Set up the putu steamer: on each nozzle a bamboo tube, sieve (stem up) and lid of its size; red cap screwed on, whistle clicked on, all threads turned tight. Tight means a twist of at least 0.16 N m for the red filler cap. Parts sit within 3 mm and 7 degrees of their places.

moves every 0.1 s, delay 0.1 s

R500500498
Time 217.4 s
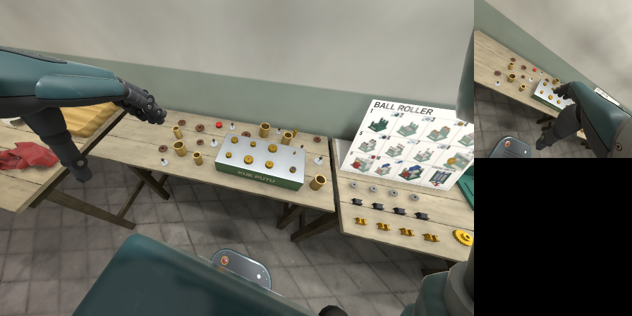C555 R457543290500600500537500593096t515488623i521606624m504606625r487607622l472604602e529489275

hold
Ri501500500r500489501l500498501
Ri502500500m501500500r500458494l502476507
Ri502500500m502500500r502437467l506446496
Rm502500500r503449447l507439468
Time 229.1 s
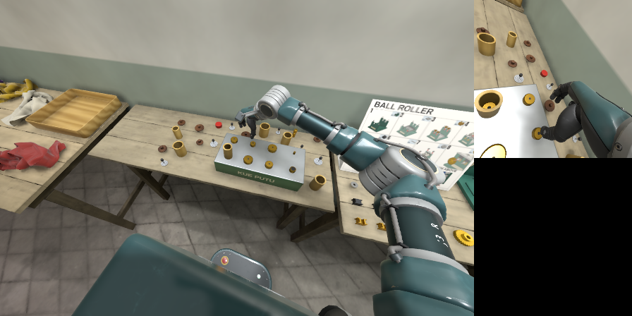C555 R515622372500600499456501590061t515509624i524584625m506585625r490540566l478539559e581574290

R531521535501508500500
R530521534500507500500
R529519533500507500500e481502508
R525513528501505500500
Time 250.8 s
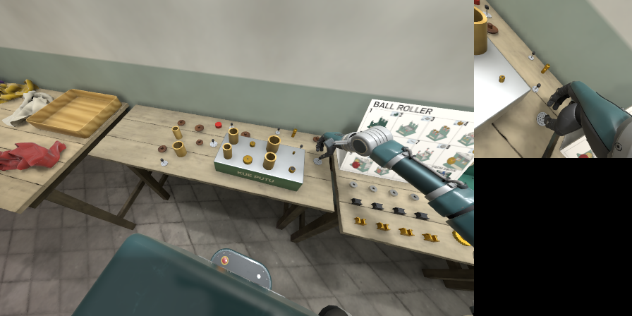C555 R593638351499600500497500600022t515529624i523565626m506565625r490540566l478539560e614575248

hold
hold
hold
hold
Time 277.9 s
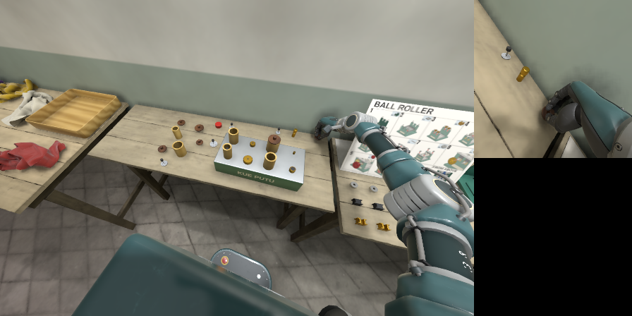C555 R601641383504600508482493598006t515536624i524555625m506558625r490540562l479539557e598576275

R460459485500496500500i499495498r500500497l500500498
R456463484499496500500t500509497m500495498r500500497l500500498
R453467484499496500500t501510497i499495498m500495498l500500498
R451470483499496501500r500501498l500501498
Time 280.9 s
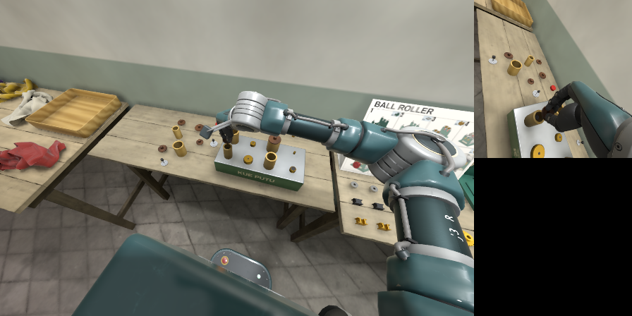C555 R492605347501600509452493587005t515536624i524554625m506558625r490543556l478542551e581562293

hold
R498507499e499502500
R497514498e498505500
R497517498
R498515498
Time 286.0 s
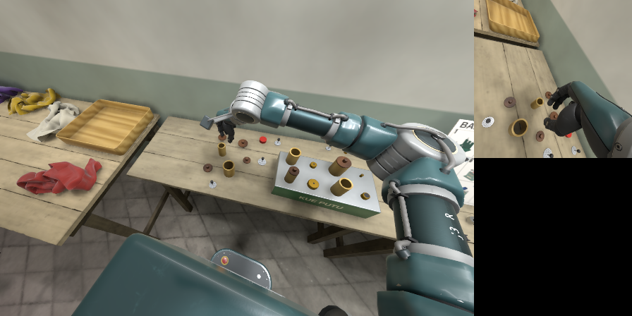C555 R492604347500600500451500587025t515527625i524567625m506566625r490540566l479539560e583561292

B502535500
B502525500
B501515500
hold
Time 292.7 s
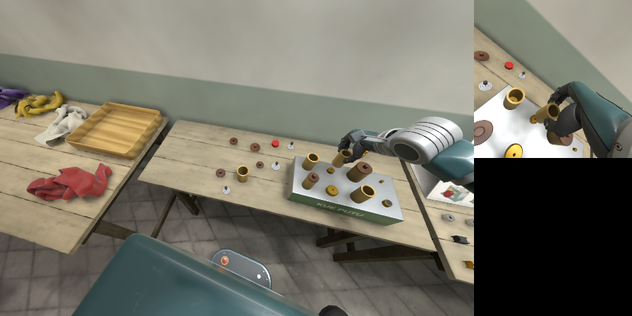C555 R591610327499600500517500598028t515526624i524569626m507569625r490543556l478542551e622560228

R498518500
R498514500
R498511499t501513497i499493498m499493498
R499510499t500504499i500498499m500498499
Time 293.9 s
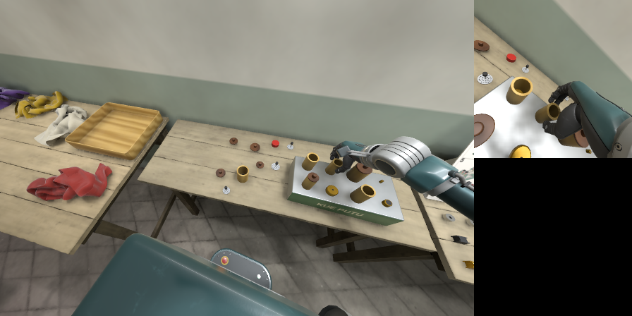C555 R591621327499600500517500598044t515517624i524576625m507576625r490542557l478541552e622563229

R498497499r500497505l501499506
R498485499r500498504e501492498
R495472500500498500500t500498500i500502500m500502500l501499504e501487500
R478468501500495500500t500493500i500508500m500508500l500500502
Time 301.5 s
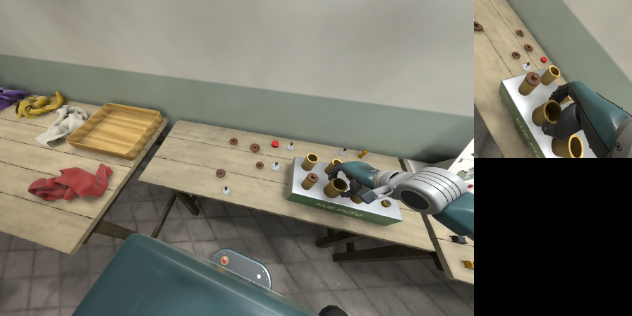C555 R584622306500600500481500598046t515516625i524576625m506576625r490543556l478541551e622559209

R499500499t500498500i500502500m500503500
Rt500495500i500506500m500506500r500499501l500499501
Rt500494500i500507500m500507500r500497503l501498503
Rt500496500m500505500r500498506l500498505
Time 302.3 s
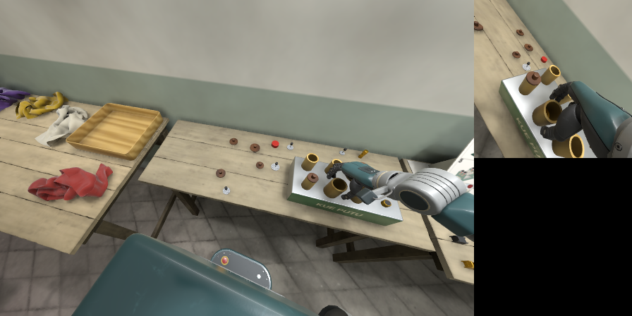C555 R584621306500600500482500598060t515509625i524584625m506584625r490540562l478539556e622559209

R487464510t500509500i500492500m500492500e502492513
R475465521500501500500t500511500i500488500m500488500
R466474532499501500500t500511500i500488500m500488500
R460487537499502500500t500510500i500489500m500489500
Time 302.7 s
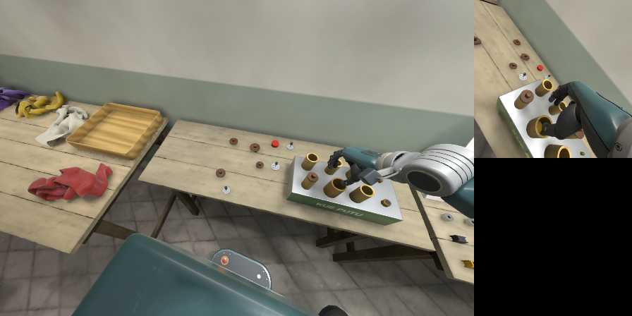C555 R578608313500600501483499599042t515518625i524575626m506575625r490540566l479539560e622556215

R458499539t500505500i500494500m500495500
R458508538501502500500t500504500i500496500m500496500
R460518536501502500500t500501500i499498500
R462526533500502500500t501507498i499496499m500496499r500500499l500500499
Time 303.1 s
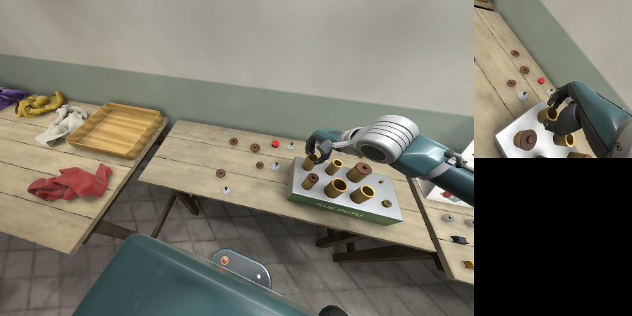C555 R562608328500600500486500599027t515525625i524566626m506567625r490540566l479539560e620559239

R466534530500502500500t500502500i499500500m500499500r499500500l501500500e481518543
R471541526t500501500i500501500r499500500l501500500
R477547521501502500500r500500501l500500501
R481549516m500501500
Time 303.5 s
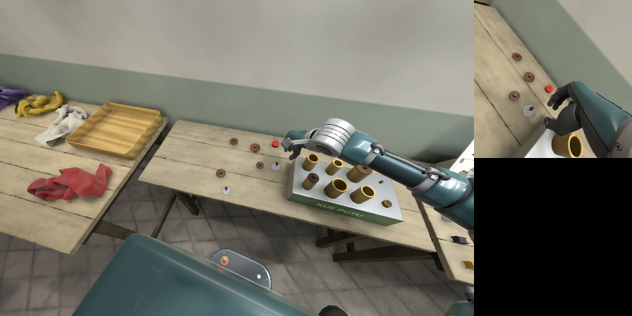C555 R549623341500600499488501599023t515528624i523566625m506565625r490540566l479539559e613567258

R487543510
R492534506501501500500
R496519502
R498507500e498501502
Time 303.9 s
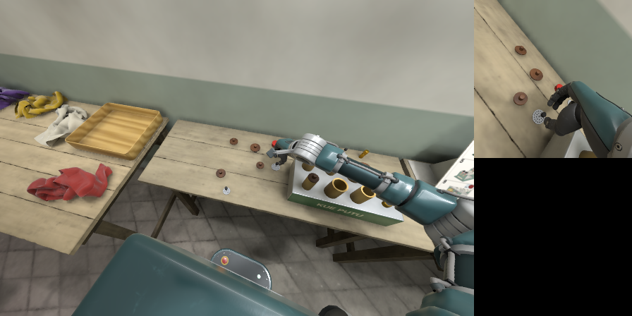C555 R545640345500600500490500599023t515528624i523566625m506566625r490540567l479539560e607578263

hold
hold
hold
R499504498500500499500
R499509497t500503500i500497500m500497500
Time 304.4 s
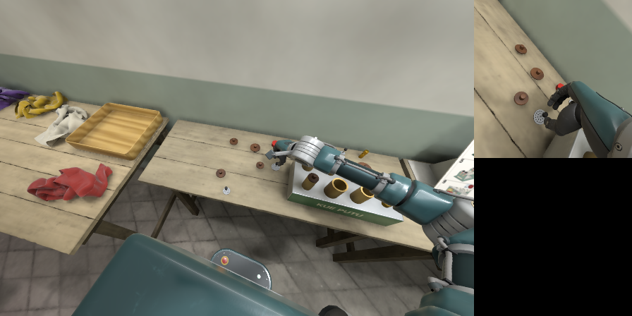C555 R545640345500600500490500599023t515528624i523566625m506566625r490540567l479539560e606578264

R498512497t500505500i500495500m500495500
R499511498t500505500i500495500m500495500
R499507499t500505500i500495500m500495500
R499504500t500504500i500495500m500495500
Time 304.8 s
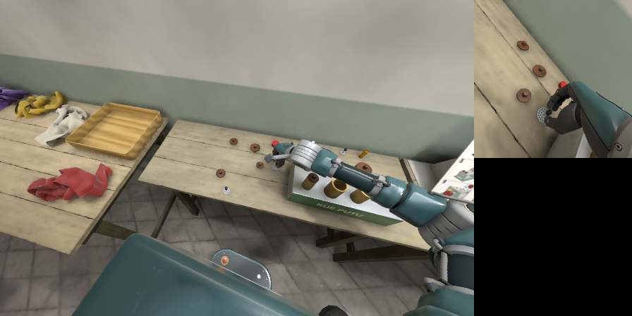C555 R545645344500600500490500599014t515532624i523561626m506561625r490540567l479539560e606581263

Rt500504500i500495500m500495500
Rt500505500i500494500m500495500
Rt500503500i500494500m500495500
Rt500502499i500498499m500499499l500500499
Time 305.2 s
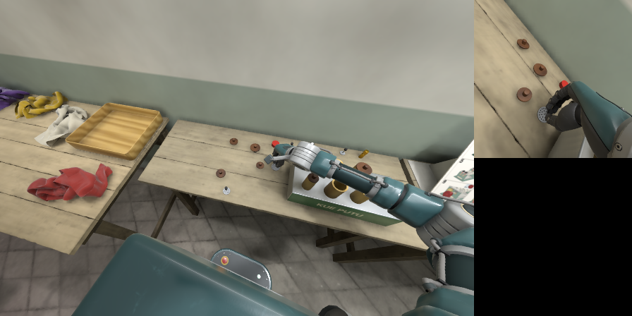C555 R545646344500600500490500599006t515536625i524556626m507556626r490540567l479539560e605581263

R499498499t500507497i499498498m499497498r500500498
R499487499499500500500t501512496i499497498m499496497r500500497l501500497
R500473498t501513496i499495498m500495497r500500497
R503459497499500500500t501511497r500500497l501501497
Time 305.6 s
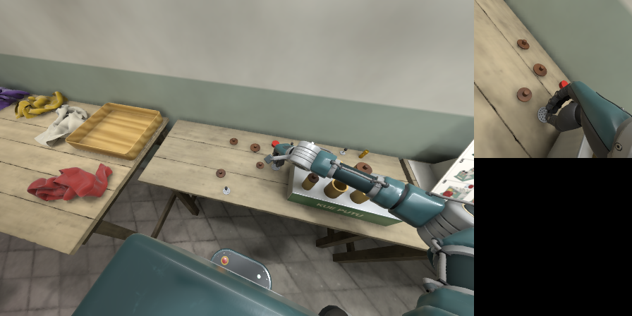C555 R545644344500600499490501599004t515537624i524555625m506555625r490540565l478539559e606580263

R506451493498501499500i498494498m500495498r500500497l501500497e510472498
R511447489497501499500t501509497r500500497l501500498e513469493
R515449485496501500500r500500497l500500498e515469487
R521455479496501500500
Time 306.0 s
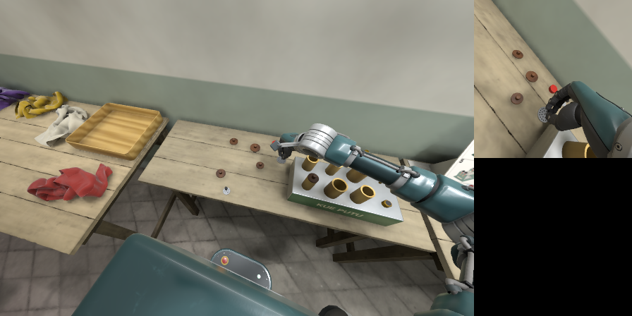C555 R548625342501600497491503600003t515538624i524556626m506555625r490540561l479539555e610570262

R526460475497501500500r500501497l500500498
R531467470497501499500
R534473468497501499500r500501498l500501498
R537481466496501500500
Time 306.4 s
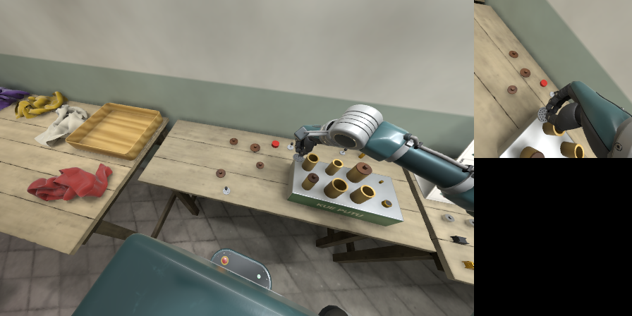C555 R558609332501600493492507599003t515538624i523556626m506555625r490540558l479540553e617560251

R538486465496501500500
R539492464r499501499l500501499
R537497465497500499500
R531501470
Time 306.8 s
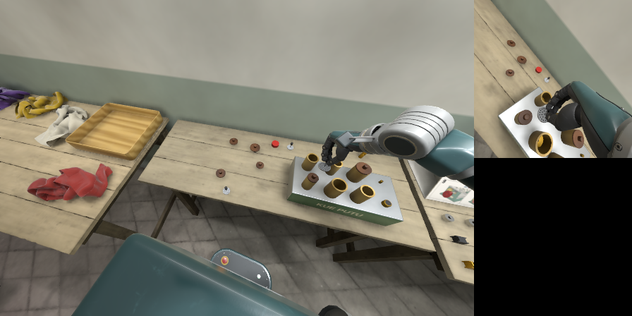C555 R574602317501599489494511599003t515538624i523556626m506555625r490541557l478541552e622556231

R523503478498501500500r500502499
R512502488
R503501495
hold
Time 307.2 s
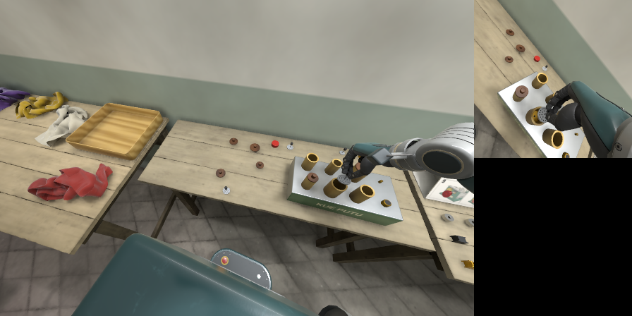C555 R584603308500599486494514599003t515538624i523556626m506555625r490543556l478541551e622556217

hold
R499499500
hold
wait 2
R498505499
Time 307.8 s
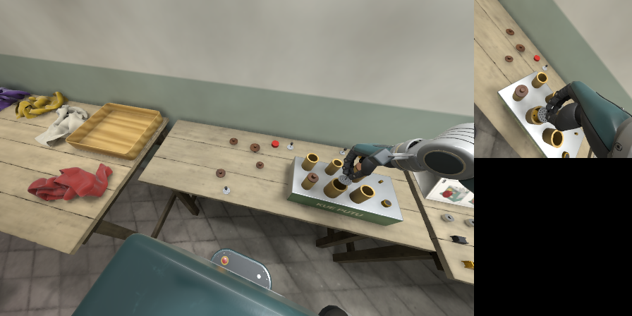C555 R585603308501599486495514599003t515538624i523556626m506555625r490543556l478541551e623556217

R498511498e500499497
R498514498
R499512499
R499512499
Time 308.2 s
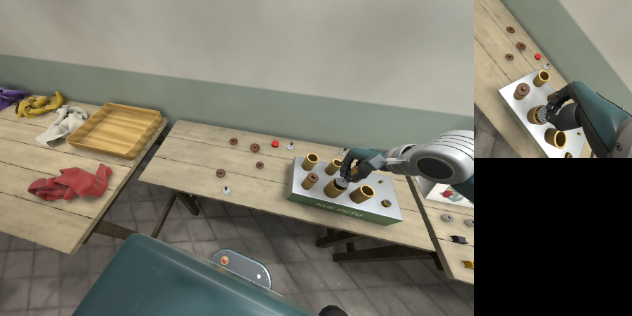C555 R584608307501599486494514599003t515538624i523556626m506555625r490543556l478541551e623556217

R499512499
R499511499503500500500
R499511498506500500500t500507498i499495498m500497499
R499511496507500500500t500502499i500498499m500499499
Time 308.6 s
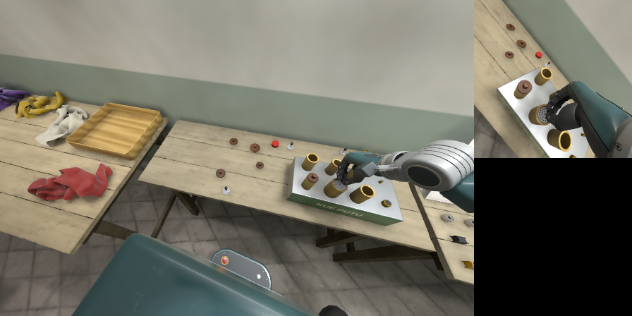C555 R585613307501599488494512599003t515538624i523556626m506555625r490543556l478541551e622557216

R498510496507500501500t500499500i500501500m500501500
R498506498t500499500i500502500m500501500
R499502499t500498500i499502500m500502500
Rt500498500i500502500m500503500
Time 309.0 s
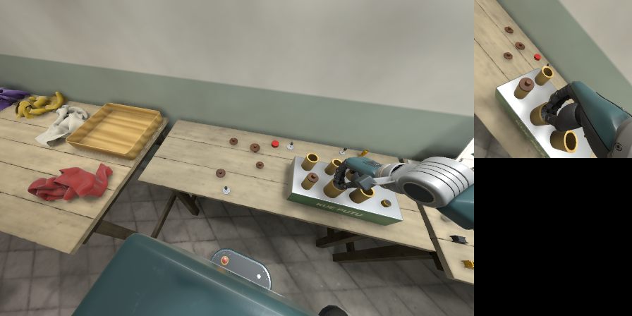C555 R584616307500600496494504600007t515536624i524558626m506557625r490543556l478541551e622558211

Rt500494500i500506500m500507500r500499501l500499501
Rt500494500i500507500m500508500r500499502l501498503
Rt500495500r500498506l501498505
Rt500497500r500499504l501499503
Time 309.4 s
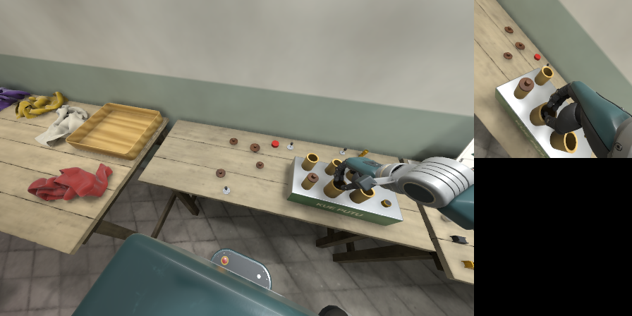C555 R585616306500600496494504600020t515530624i523564625m506564625r490542559l479539554e622558211

Rr500497504l500500502
R498497501r500498504l500500502
R497487506i501501500
R494478515t500499500
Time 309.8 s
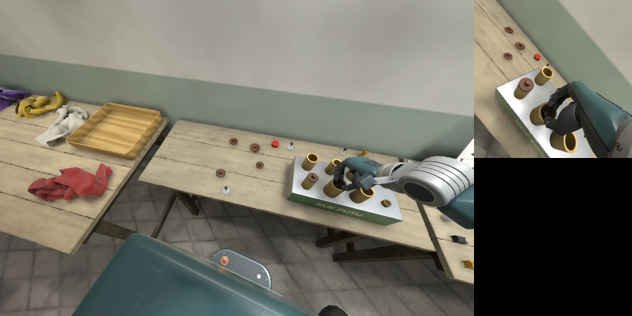C555 R584614307500600496494504600022t515529624i523565625m506565625r490539564l478539557e622557212

R489478531501499500500i500501500r500501501l500500502
R485486546r500501501
R483496554501499500500r500501501e496504557
R483503555501499499500l501500501e492504557
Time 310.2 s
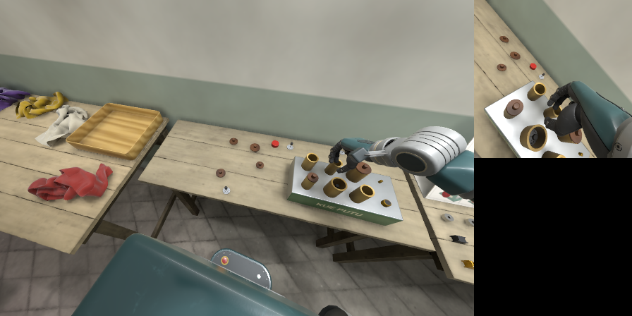C555 R580609324499600496493504600023t515528624i524566625m506565625r490540565l478539559e622559230

R484509554502499499500r500500501
R484514553
R484519551502499500500
R485524550
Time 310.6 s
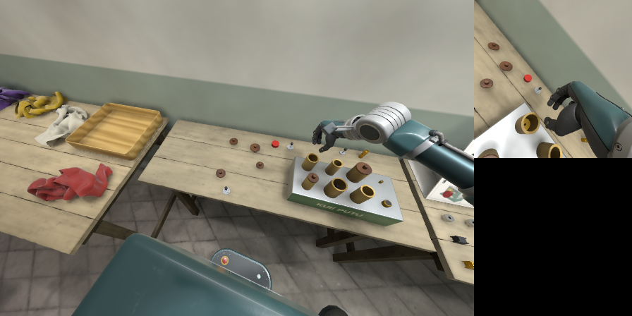C555 R574614347500600498492502600023t515528624i524566625m506565625r490540566l479539559e616562251

R486529547502499500500
R487534544e476517537
R488539539e475517533
R490542533502499499500
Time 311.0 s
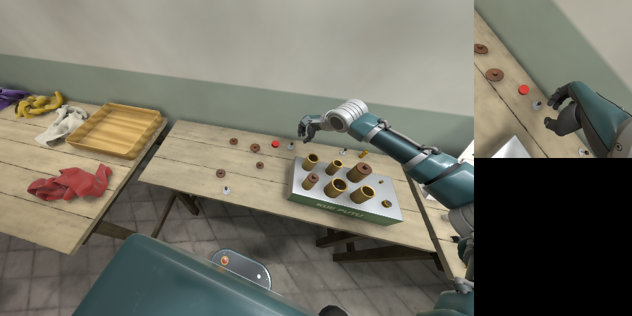C555 R569625363500600498491501600023t515528624i524566625m506565625r490540566l479539559e609567264

R493539524
R496531514
R498517506
R499506501
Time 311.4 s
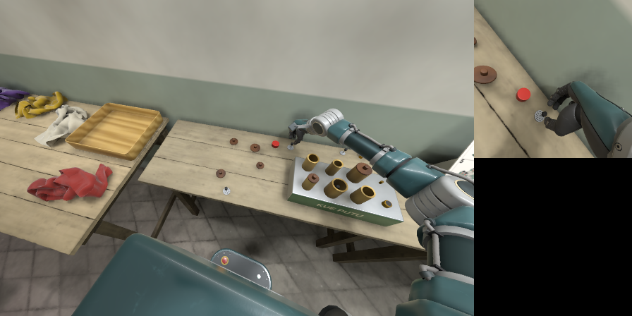C555 R567640372500600500490500599023t515528624i524566625m506565625r490540566l479539559e600575273

hold
hold
hold
R499505499
R499511498500500501500t500502500i500497500m500498500
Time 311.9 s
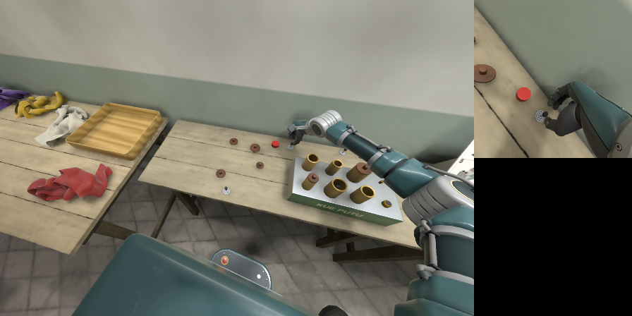C555 R567640373500600500490500599023t515528624i524566625m506565625r490540566l479539559e600576273

R499513498t500505500i500495500m500496500
R499510499i500495500m500496500
R498507499t500504500i500494500m500495500
R499504499t500504500i500495500m500495500
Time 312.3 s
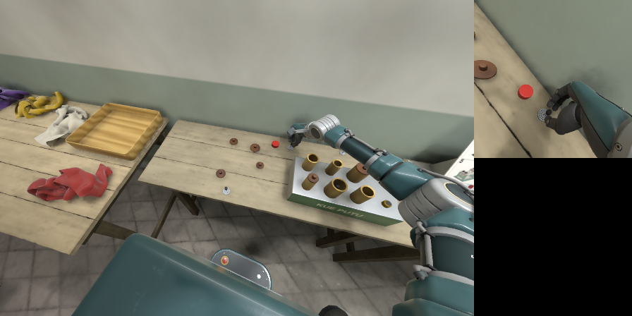C555 R567645372499600500490500599014t515532624i524561626m506562625r490540566l479539559e599578273

R499501499t500504500i500494500m500495500
R499500500t500504500i500494500m500495500
Rt500504500i500494500m500495500
Rt500502499i500498499m500500499
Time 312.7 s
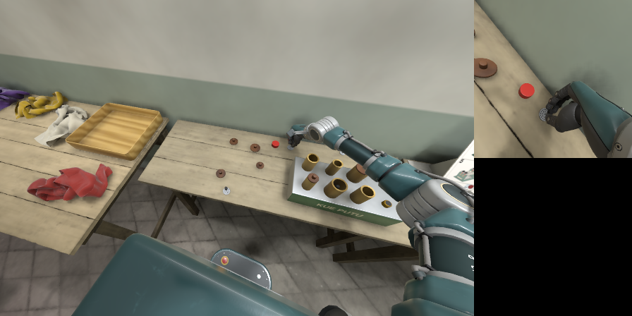C555 R567646372499600500490500599006t515535624i524556626m506557625r490540566l479539559e599579273

R499497498t501507497i499498498m500499498r500500498l500500499
R499487496t501511496i499496498m500497498r500500497l500500497
R499473493499501499500i499495498m500495498e508485498
R500461484498502499500r500500497l501500497e514479493
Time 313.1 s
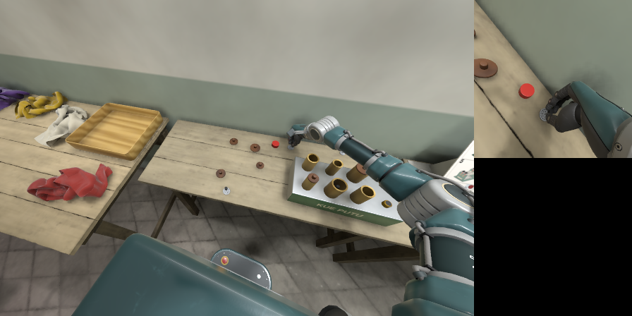C555 R567644372499600500490500599004t515537624i524555625m506556625r490540565l479539558e599578272

R501455475496502500500i498494498r500500497l501501498e519476485
R502453468496503500500r500500497l501501498e520476482
R502454466495503500500m499495498r500500497l500500498
R501457463495502499500
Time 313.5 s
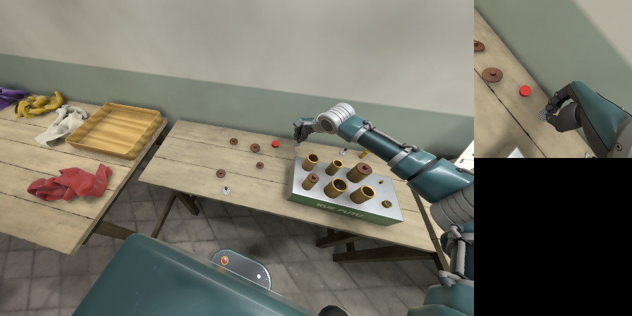C555 R568627363500600496493504600003t515537624i524554626m507556625r490540561l479540555e607568267

R502458461495502499500r500501497l500500498
R502462459495503500500
R502466458495503500500
R502476461496502500500r499501498l500501499
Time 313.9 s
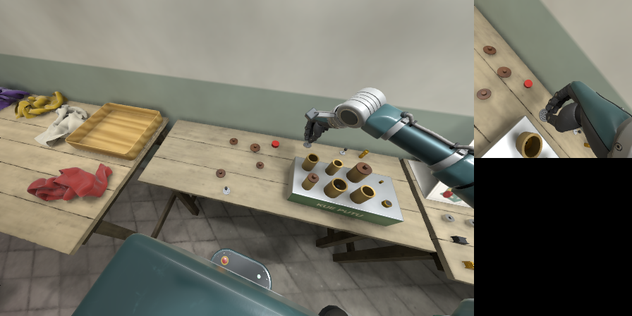C555 R569610347500600490497510599003t515537624i524554626m506556625r490541558l479540553e614560258

R501485468497501500500e510490478
R500494482
R499498494r500502499l500501499
hold
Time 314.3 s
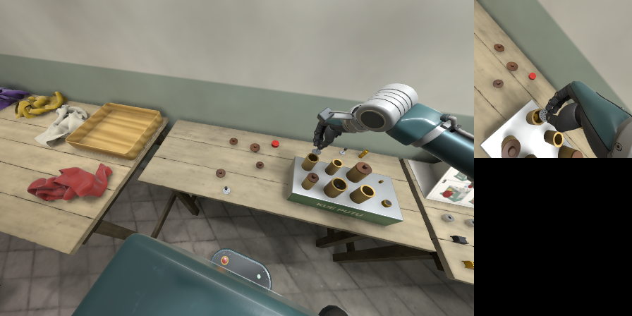C555 R570603335500599487499513599003t515537624i524554626m506556625r490541556l478541552e617556250

hold
hold
R498505498
R498512497
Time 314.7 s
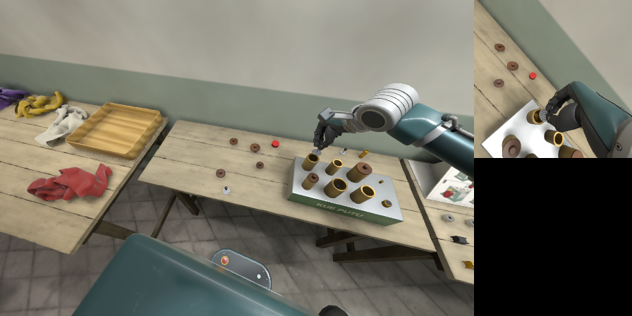C555 R570603335500599486499514599003t515537624i524554626m506556625r490543556l478542551e617556249

R498515497
R498513498
R498512499
R498512499
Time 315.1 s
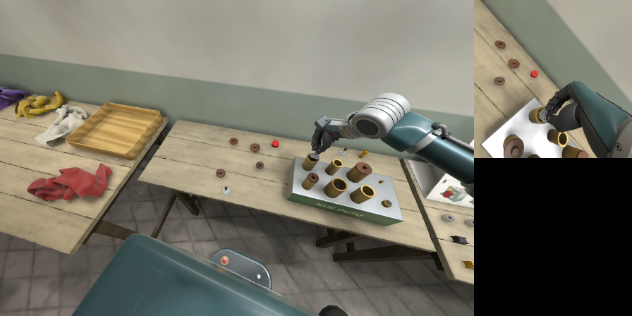C555 R570608334500599486499514599003t515537624i524554626m506556625r490543556l478542551e618558249

R499511498503500500500
R500510496507500500500t501507498i499496498m500496498
R500510495509500501500t500502499i500499499m500499499
R499509496508500501500t500499500i500501500m500501500
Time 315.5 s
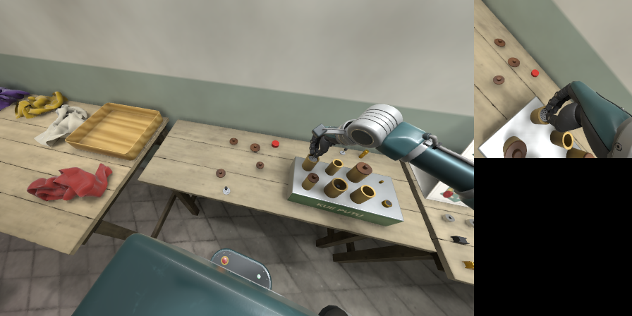C555 R570613333500600491499509600003t515537624i524554625m506556625r490543556l478542551e618561246

R498505498t500499500i500501500
R498502499502500500500t500498500i500502500m500502500
Rt500498500i500503500m500503500
Rt500494500i500508500m500506500r500499501l500499501
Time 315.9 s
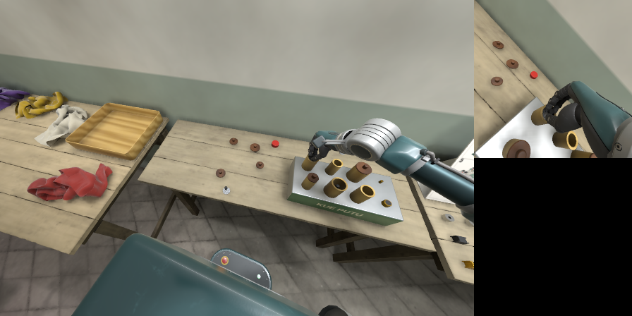C555 R570616333499600498499502600007t515535624i524556625m506557625r490543556l478542551e619563243

Rt500494500i500509500m500507500r500499502
Rr500498506l501498505
Rr500499504l501499504
R499499500l501498504
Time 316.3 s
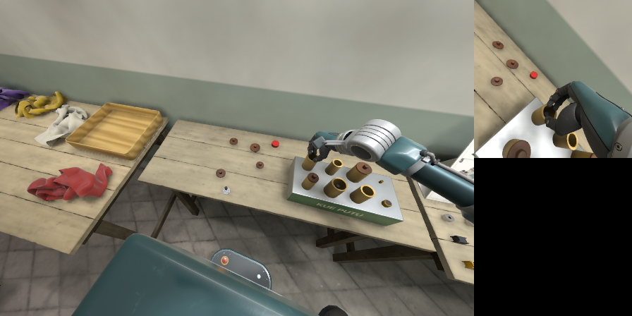C555 R570616333499600498499502600021t515529624i524565625m506565625r490541560l478540554e619563242

R504493502500501500500r500498503l501498503
R511485506501502499500t500499500r500498503l501499503
R524491513503504499500r500499503
R537505520504505499500t500499501r500500502e501499496
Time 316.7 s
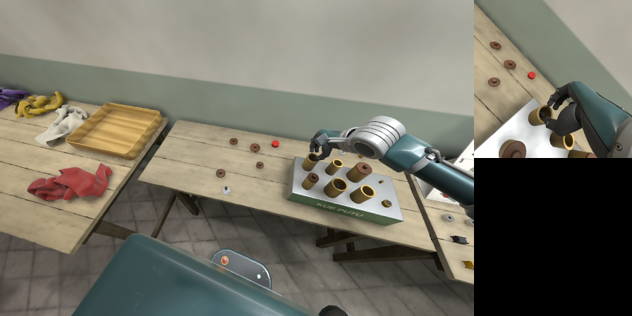C555 R572613334499600499500501600022t515529624i524566625m506565625r490539563l479538557e619562242

R546519524505506499500l500501501
R547523525506506498500r500501501
R545527523506507498500r500501501
R544527523506508498500l500500501
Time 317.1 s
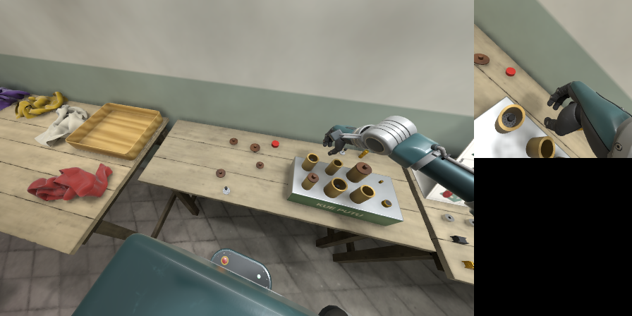C555 R592620345501600506509494599023t515528625i524566625m506565625r490540565l479539559e619565241

R544528523506508498500
R544528524507507498500
R544528524506507498500
R543527523506506498500e491512519
